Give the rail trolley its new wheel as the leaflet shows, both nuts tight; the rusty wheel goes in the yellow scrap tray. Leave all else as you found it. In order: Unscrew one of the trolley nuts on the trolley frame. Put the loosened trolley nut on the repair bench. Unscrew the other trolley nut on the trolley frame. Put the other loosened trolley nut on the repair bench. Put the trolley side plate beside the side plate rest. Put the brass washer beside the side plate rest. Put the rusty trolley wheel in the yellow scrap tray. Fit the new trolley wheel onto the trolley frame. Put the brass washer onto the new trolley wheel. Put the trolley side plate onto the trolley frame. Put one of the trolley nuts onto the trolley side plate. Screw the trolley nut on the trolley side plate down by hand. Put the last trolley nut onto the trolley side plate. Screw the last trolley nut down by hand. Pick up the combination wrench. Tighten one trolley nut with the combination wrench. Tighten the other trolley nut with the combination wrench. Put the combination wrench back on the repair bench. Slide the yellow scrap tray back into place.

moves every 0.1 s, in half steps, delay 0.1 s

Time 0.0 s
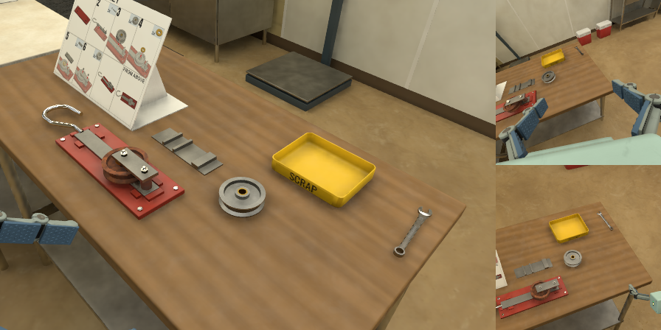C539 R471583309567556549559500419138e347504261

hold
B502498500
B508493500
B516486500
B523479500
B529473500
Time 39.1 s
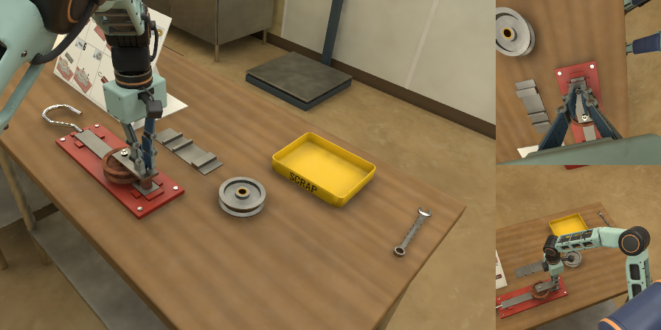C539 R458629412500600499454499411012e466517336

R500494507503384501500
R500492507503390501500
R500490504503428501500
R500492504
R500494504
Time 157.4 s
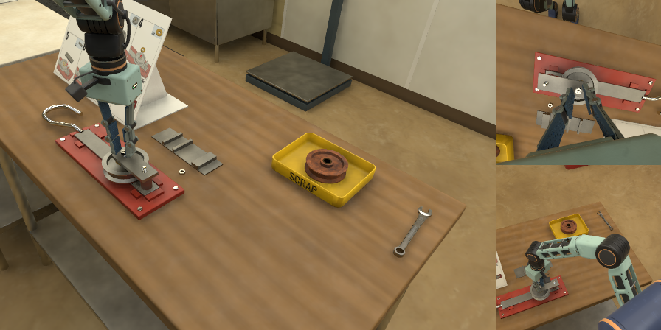C539 R444629426500600501400500507022e445514350

R500498500500388500500
R500500500500386500500
R500500500500386500500e541518495
R500500500500386500500
R501500502502386499500
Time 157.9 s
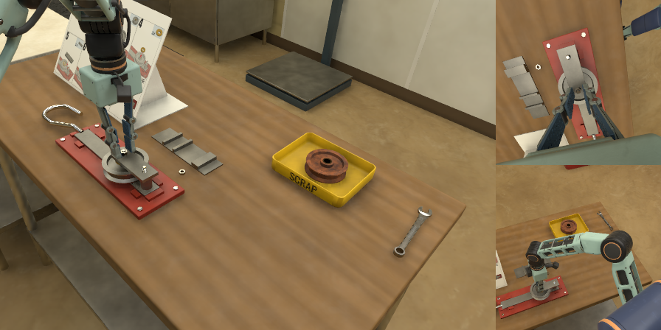C539 R444628425500600500448500415022e455518348

R500500500500386500500
R500500500500386500500
R501500502500386500500
R500500500502386499500
R500500500502406499478e532524495
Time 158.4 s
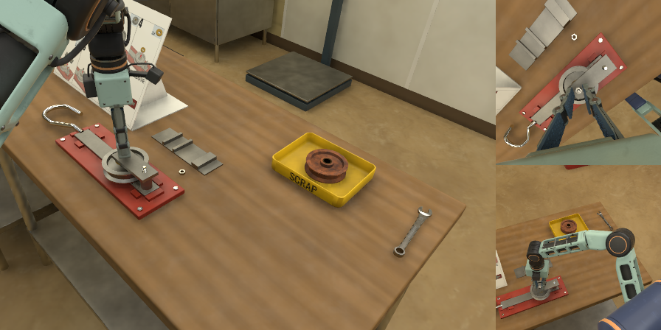C539 R444629426500600500543500410022e463523348

R500500500500450500500
hold
hold
hold
hold
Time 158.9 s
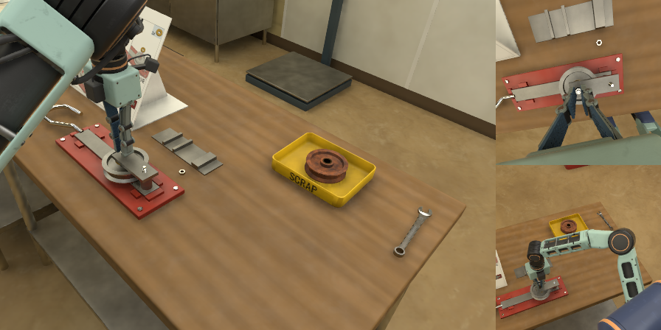C539 R444629426500600500577500436012e467526347

R500500500500518500500
R500500500500562500500
R499502498500600500500
R498510501498612501500
R498506501498616501500
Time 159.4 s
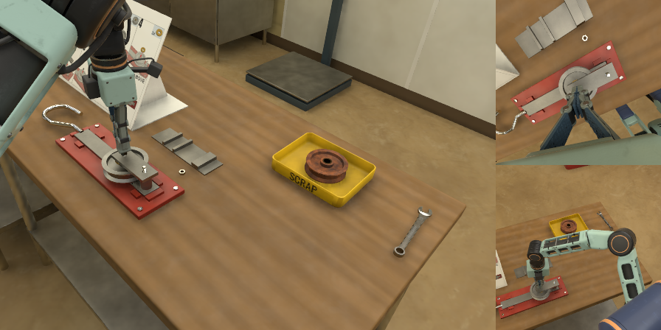C539 R444628425500600501544500410000e463523347

R500502500500480500500
hold
hold
hold
hold
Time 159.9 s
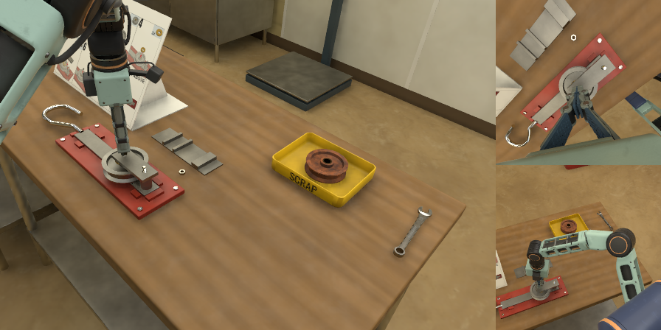C539 R444628425500600501532501405000e461521347

R500500500500500500520
hold
hold
hold
hold
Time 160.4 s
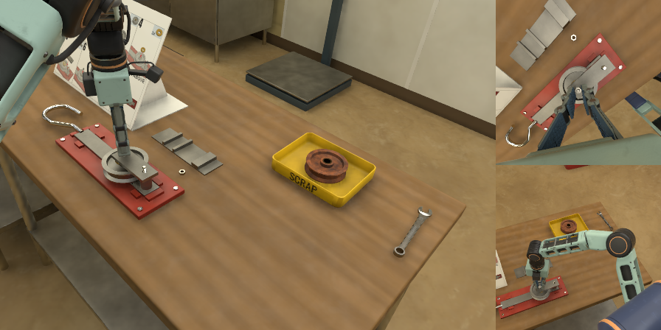C539 R444628425500600501531501405026e461521347

hold
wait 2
R500502500500496500500
R500502500500490500503
R500502500500480500503
R498502501500470500496
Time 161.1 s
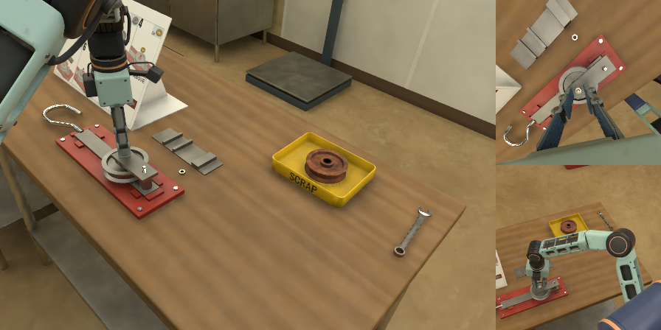C539 R444628426500600501537501407029e462522347

R498504501500466500500
R498504501500464500500
R500504500500466500500
R500504500500468500500
R498504501500476500500
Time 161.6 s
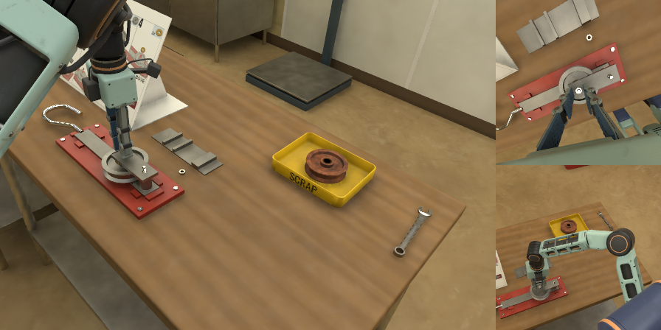C539 R444629426500600500562500422024e464524348

R500504500500488500500
R500506500500496500500
R500506500
R500506500
R500508500
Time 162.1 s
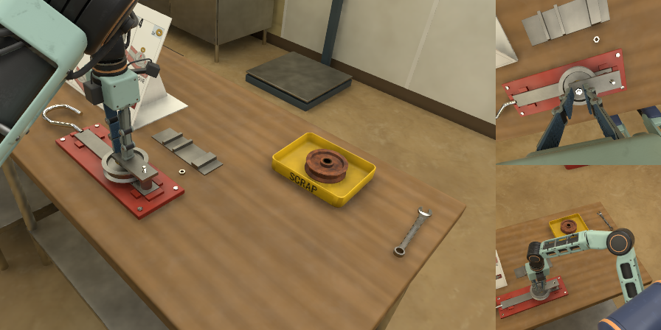C539 R444630426500600500571500430024e466525348

R500500500
hold
hold
hold
hold
hold
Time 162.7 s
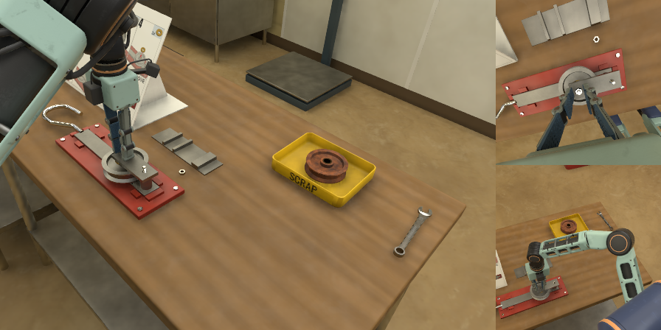C539 R444630426500600500571500430024e465525348

R500498500500500500503
R502498499500500500476
hold
hold
hold
hold
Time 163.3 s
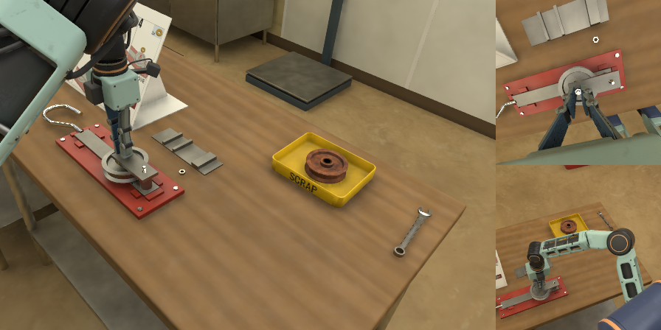C539 R444630425500600500571500430012e465525348

hold
R500500500500508500500
R500500500500548500500
R500500500498590501500
R500500500498608501500
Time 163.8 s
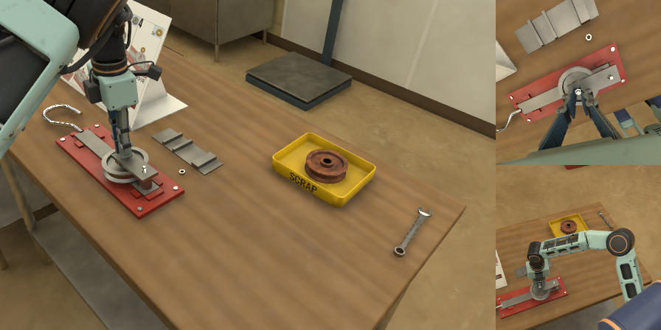C539 R444630426499600500542500409012e462523348

R500500500499610498500
R500500500499612498500
R500502500497612499500
R499502498497612499500
R499502498499612498500e471488505
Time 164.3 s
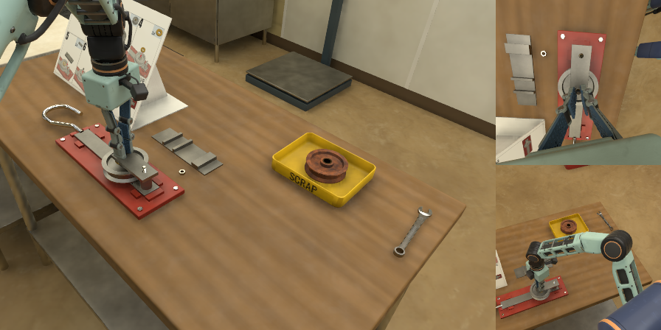C539 R444630426500600500440500420012e452517350

R499502498499612498500
R499502498498610501500
R499502498498612501500
R499504498497612499500
R499504498497612499500
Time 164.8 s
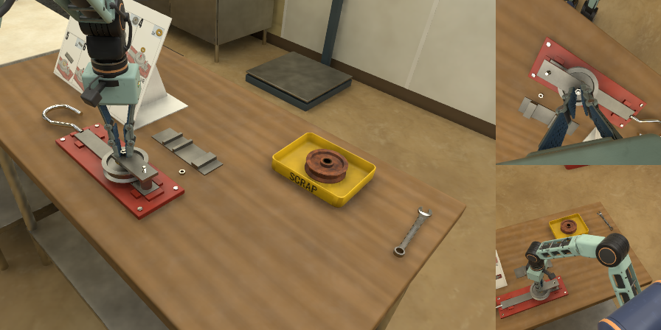C539 R444630426500600500401500515012e443514351

R499504498500610500500
R498504497499610498500
R498504497497614499500
R498504497498612501500
R498504497498612501500
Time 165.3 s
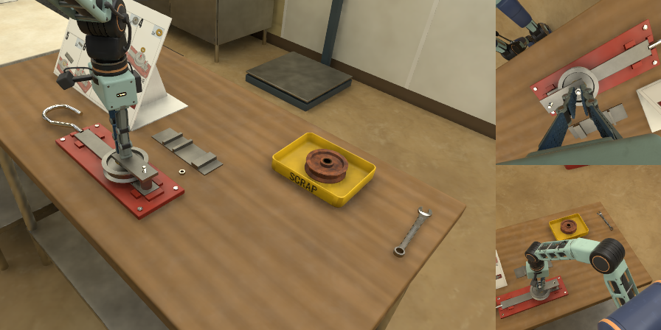C539 R445630426500600501465499594012e434512353

R496504498497612499500
R496504498497612499500
R498506497497612499500e476500507
R498506497497612499500
R498506497497612499500
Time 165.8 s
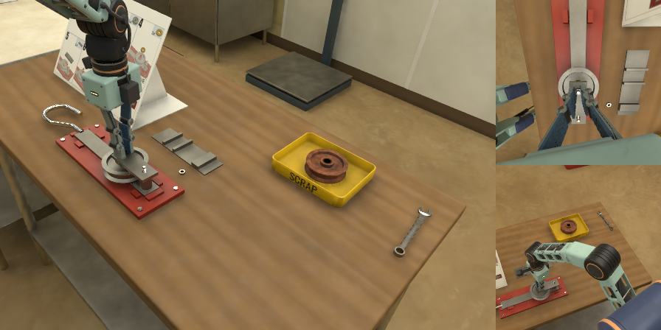C539 R445630426500600501566500575012e427512355

R498506497497604499500
R498506497497564499500
R498506497497522499500
hold
hold
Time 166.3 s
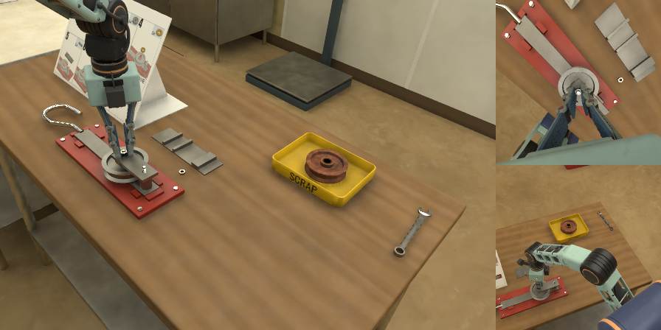C539 R444629426500600500594500534012e423512356

R500500500500500500500
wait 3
R500500500500498500514
R500500500500500500510
hold
hold
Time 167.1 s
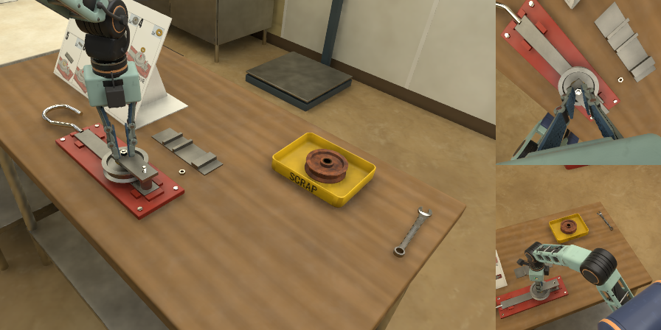C539 R444629426500600500594500533022e423512356

R500500500500496500500
R499502498500458500500
R499502498500414500500
R499502498500390500500
R498502501498384501500
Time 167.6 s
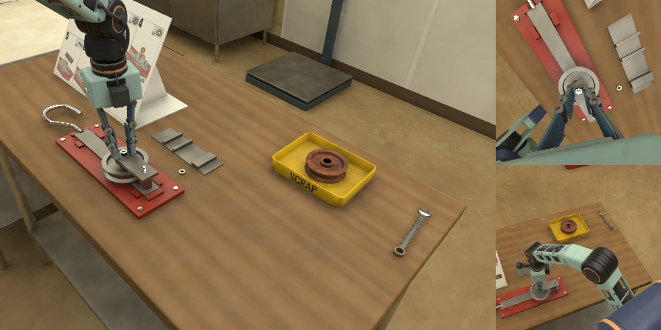C539 R444630426500600500572500570022e426512354

R500502500499386503500
R500502500501386502500
R500502500501386502500
R498502501500384500500
R501502502500386500500
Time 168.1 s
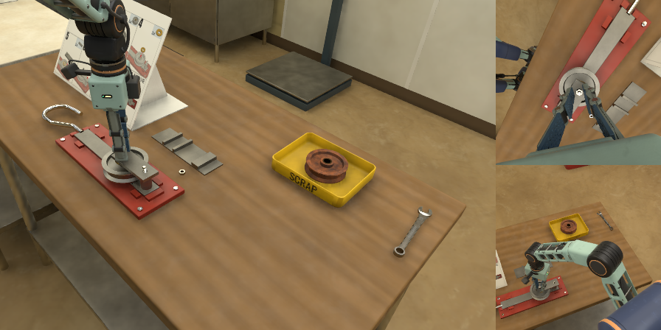C539 R444630426500600500470500595022e434512353

R503502501501388502500
R503500501501388502500
R500500500501386502500
R500500500500386500500e538510494
R500500500500386500500
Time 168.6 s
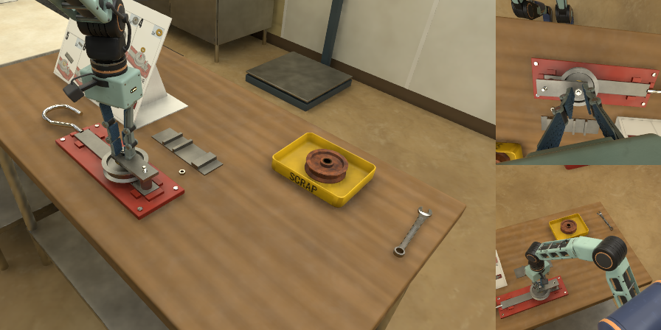C539 R444630425500600500402500518022e443514351

R501500502500388500500
R501500502500386500500
R500500500501384502500
R500500500501386502500
R500500500500386500500
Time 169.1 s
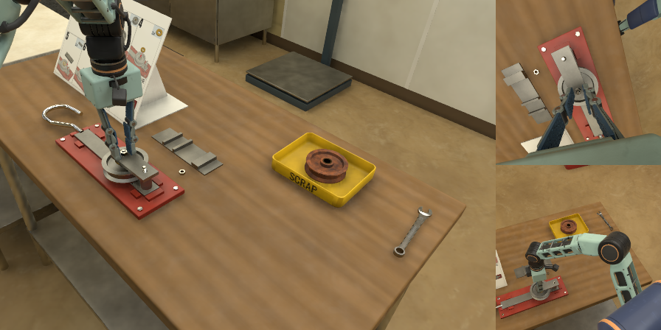C539 R444630426500600500430500428022e450516350

R500500500500388500500
R500500500500386500500
R500498500502386499500e541524495
R501500502503386501500
R503500501501390502478
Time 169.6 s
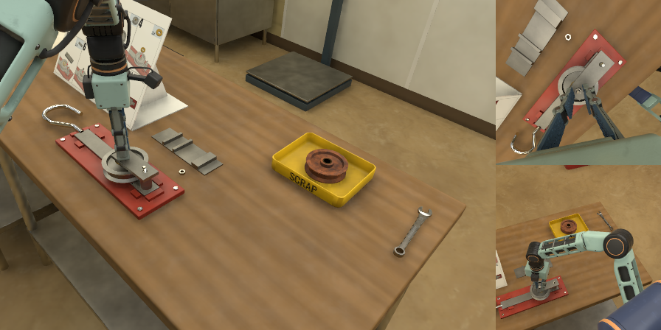C539 R444630426500600500542500409022e463523348

R500500500500424500500
R500500500500472500500
hold
hold
hold
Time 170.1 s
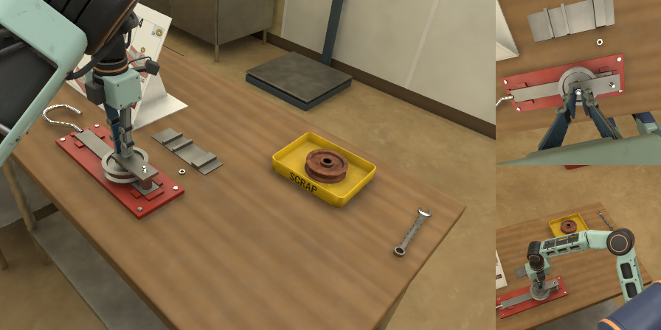C539 R444630426500600500577500436012e466525348

R497500499500504500500
R497500499500540500500
R497502499500584500500
R497502499498610501500
R497502499498614501500
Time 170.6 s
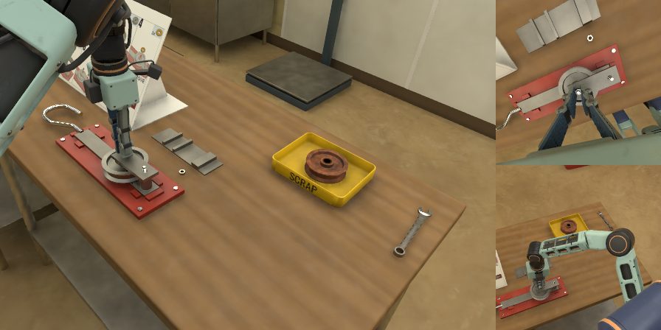C539 R444630426500600501544500410012e460521348

R497502499497614499500
R497502499497614499500
R497504499498614501500
R497504499500614500500e471488505
R497504499497614499500
